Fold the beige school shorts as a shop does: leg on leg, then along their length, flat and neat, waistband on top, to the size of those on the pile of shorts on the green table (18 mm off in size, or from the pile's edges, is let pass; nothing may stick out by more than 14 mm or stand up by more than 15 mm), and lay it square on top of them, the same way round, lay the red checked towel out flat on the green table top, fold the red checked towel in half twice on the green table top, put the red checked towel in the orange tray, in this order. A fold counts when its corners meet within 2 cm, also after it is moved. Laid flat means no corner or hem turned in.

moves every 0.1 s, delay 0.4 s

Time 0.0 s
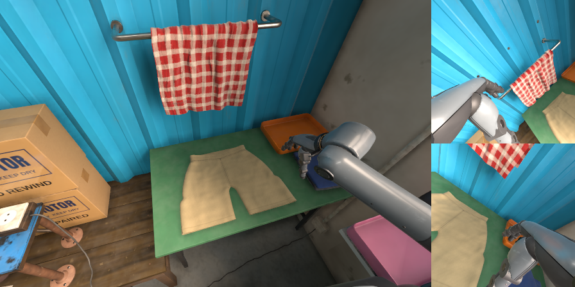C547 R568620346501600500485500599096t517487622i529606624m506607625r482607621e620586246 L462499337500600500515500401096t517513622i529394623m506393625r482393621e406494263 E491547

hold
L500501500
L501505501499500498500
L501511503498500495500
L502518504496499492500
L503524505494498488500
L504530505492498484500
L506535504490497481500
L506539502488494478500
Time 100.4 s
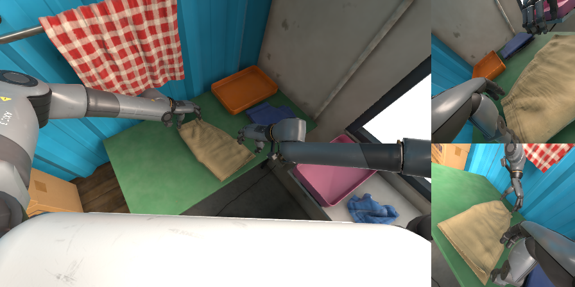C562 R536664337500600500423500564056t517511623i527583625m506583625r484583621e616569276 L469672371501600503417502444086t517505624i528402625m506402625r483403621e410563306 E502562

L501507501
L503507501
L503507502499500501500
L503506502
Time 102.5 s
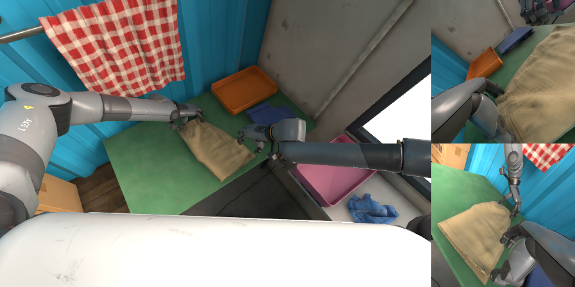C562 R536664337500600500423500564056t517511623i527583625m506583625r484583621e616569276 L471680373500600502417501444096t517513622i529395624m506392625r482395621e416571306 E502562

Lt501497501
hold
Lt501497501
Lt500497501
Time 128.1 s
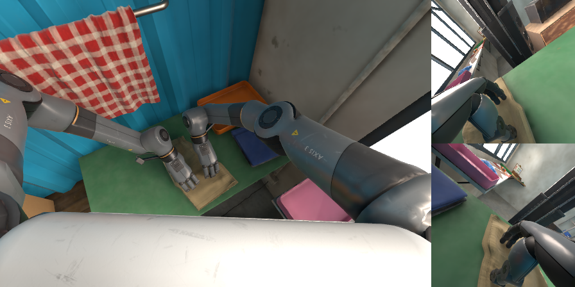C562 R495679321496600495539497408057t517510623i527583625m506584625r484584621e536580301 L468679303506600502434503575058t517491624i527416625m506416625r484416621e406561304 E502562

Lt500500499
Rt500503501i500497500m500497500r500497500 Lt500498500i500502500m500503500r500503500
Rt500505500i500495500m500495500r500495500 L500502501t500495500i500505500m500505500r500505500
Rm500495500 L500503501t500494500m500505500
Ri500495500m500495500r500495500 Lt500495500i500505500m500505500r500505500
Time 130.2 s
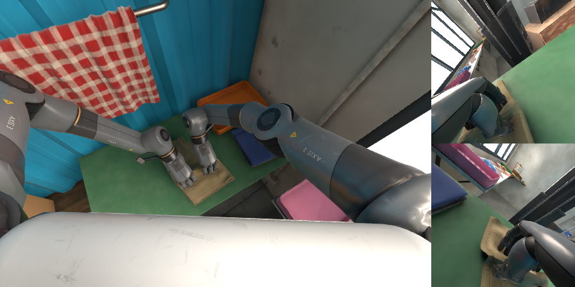C562 R495679321496600495539498408026t516519624i525563625m506561625r486561621e535581301 L468680304506600501434503575025t516480624i525437625m506439625r486439621e407562304 E502562

Rt501509500i499494500m500494500r500495500 Li499507500m500504501r500505500
Rt501504499i499493499m500494499r501494500 Lt500494500m500505500r501506500
Ri499492499m500494499r500495500 L499503500t501498500i500502499m500506500
Rt501511497i500495498m500497498 Lt501491498i499507498m500503499
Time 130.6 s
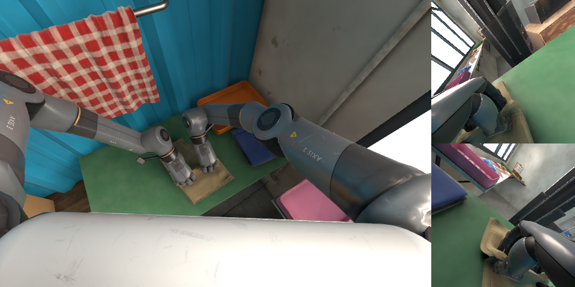C562 R494679321496600495539498408016t516524624i524558625m506555625r487555621e535581301 L468680304506600501434503575012t517473624i524444625m506445624r487445621e407562304 E502562

Rt502524494i499490496m500495497 Lt502477493i499514494m500506496r500502499
Rt504535488i499485492m500492495 Lt504465487i498520491m500509494
Rt505536485i499483491m500490494 L499503500t505463485i498521490m500510494
Rr500498499
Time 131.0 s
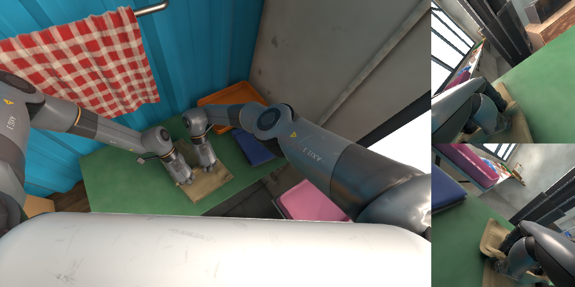C562 R494679321496600495539497408009t516526624i524552625m506551625r487549622e535581301 L468680304506600501434503575008t516473624i524449625m506449626r487451622e407562304 E502562

Li498521490m500511495
Rt505534486
Rm500488495
Lt505464485m500512494
Rt505535486i499482492m500488494
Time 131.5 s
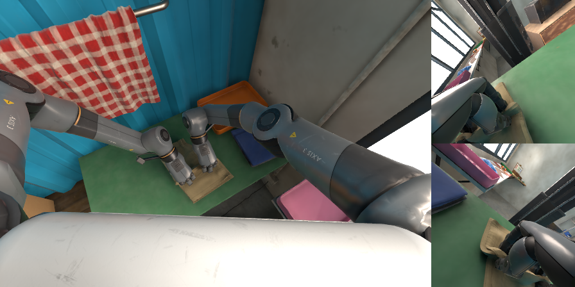C562 R494679321496600495539497408004t516531623i524551624m506552625r487549622e535581301 L468680304506600501434503575004t515470624i524450625m506449625r487451621e407562304 E502562

Rm500488494
hold
Rt505536485i498481491m500487494
R502501500e502503499 L499500500500500500500
R501498500e505501501 L500496500
R502495500501500500500m500486493e510496506 L500493500501500501500
R502491500502500501500i498480491e514491510 L500490499502500501500
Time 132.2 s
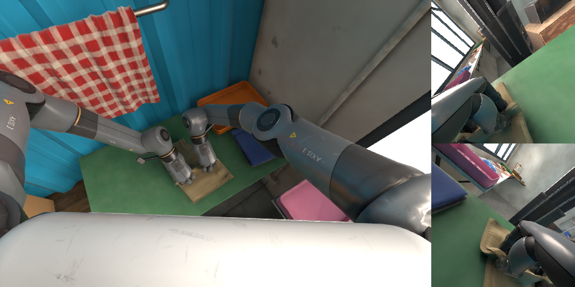C562 R494679321496600495539497408004t516531624i524551625m506552626r487549622e535581301 L468680304506600501434503575004t515470624i524450625m506449625r487451621e407562304 E502562

R501487500503500502500 L500487499503500502500
R501484499504500502500t506537484 L500485499504500503500
R502482499505500503500m500486493 L500483498505500503500t506464485
R502480499506500505500t506538484 L501480498507500504500e496478500
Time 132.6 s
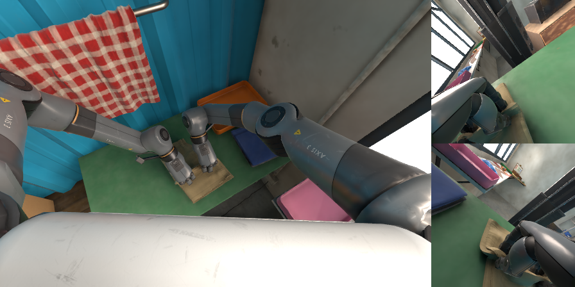C562 R495678321496600496539498408004t515531624i524551625m506552626r487549622e537580302 L468678303506600502434502575004t515470624i524450625m506449625r487451621e407560304 E502562

R502478499508500506500 L501478498508500505500e497477500
R502476499509500506500t506539484 L501476498509500506500
R502475498510500506500 L501475498510500507500e512467507
R502476498510500507500i498480490 L501476498510500507500e515467507
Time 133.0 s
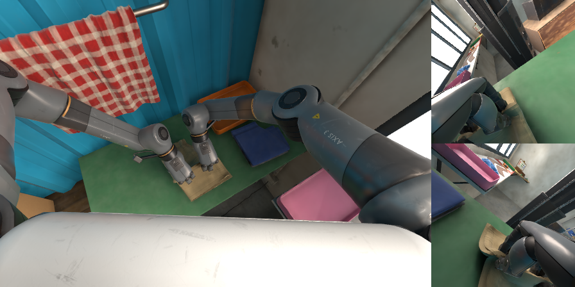C562 R495672321492600502540505408004t515530624i524549625m506551626r487549622e546573307 L468672303502600508434495575004t515470624i524450625m506449625r487451621e406552305 E502562

R502485499507500505500 L500486498506500504500e512478505
L500495499e506493502
L499500500
hold
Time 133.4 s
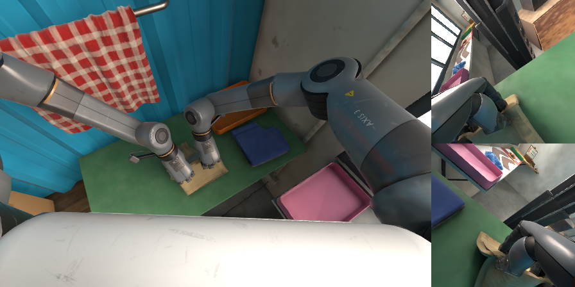C562 R495661321483597516539521410004t515530625i524549625m506551626r487549622e557561312 L468661303493597523435479573004t515470624i524450625m506449625r487451621e407539307 E502562

hold
hold
hold
R501500500
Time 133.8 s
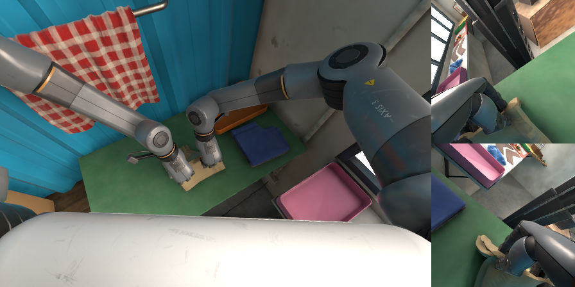C562 R495657321479595522538529412004t515530625i524549624m506551626r487549622e560557313 L468657303490595528436472572004t515470624i524450625m506449625r487451621e410534308 E502562

hold
R500499500 L499500500500500501500
R500495501501501501500 L499495500502500502500e504494501
R501490501503501502500 L500490500503500502500e503489500
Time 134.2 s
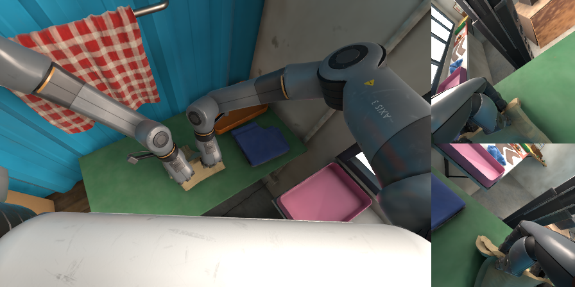C562 R495657321479595522538528412004t515530625i524549624m506551626r487549622e561557313 L468657303490596528436472572004t515470624i524450625m506449625r487451621e410534308 E502562

R501488501504500502500 L500487500504499502500e503485499
R501487502505500502500 L500487501504499503500e506484500
R501486503505500503500 L500486502505500503500e507484500
R501484504505500503500 L500485503505500503500e506483499
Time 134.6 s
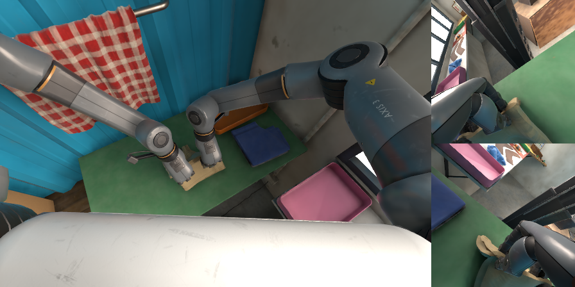C562 R495656321478595522537529412004t515530625i524549624m506551626r487549622e561556313 L468656303489595529437471572004t515470624i524450625m506449625r487451621e411532308 E502562

R501484504505500503500 L500484503505500504500e505484498
R501484504505500504500 L500484503505500504500e504485497
R501484505506500504500 L500484504506500504500e502487497
R502484506506500503500 L500484505506500504500e500489496
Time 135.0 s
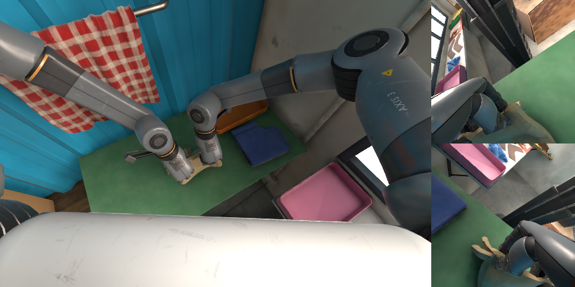C562 R495651322475592529536536414004t515530625i524549624m506551626r487549622e565551314 L468651305485592535438464569004t515470624i524450625m506449625r487451621e413526308 E502562

R502485507506500503500 L500485506506500504500e498492496
R502486507506501504500t506540483 L501485506506500504500e496495496
R503485509506501504500 L502485508506500504500e496497496
R505485510506500504500 L503485509506500504500e496498497
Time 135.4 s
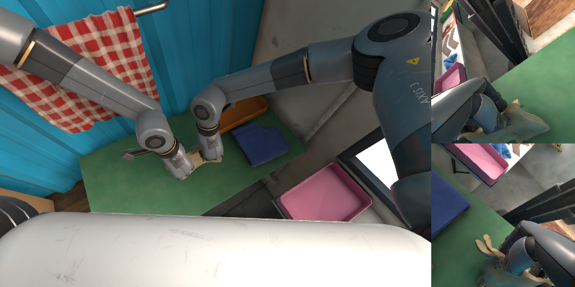C562 R494643324470588536534545417004t515530625i524549624m506551626r487549622e569545313 L468643306480588543440455566004t515470624i524451625m506450625r487451621e414520307 E502562

R507486512506500504500 L506485512506500504500e499499499
R510486515506501504500 L509486514506501504500e506497502
R513487517506501504500 L512487517506501504500
R515487518506501503500 L513488518506501504500
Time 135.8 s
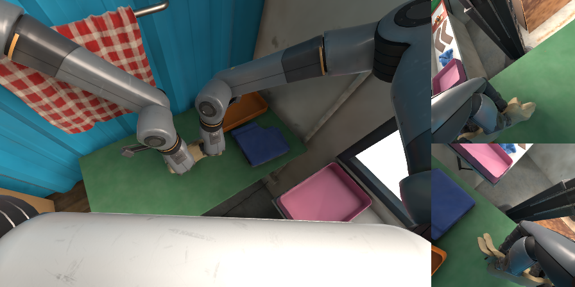C562 R495637327465583544531554422004t515529625i524549624m506551626r487549622e573539312 L469637310476583551443446562004t515470624i524451625m506450625r487451621e413517305 E502562

R516489519506502503500 L515489518506501503500
R516492519505502503500 L516491518505501503500
R517494518504501503500 L516494517504501503500
R518496517504501502500 L516496517504501502500
